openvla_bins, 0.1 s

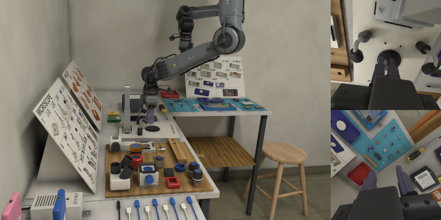R 107 -275 1697, -5 95 31, -31 28 -91, 46. L -68 46 1308, -5 95 30, -13 -31 94, 11. Base. Camera 515, 5 -95 -31

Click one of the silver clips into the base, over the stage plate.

128 128 128 128 128 128 126 120 129 134 127 129 128 0 128 128 128
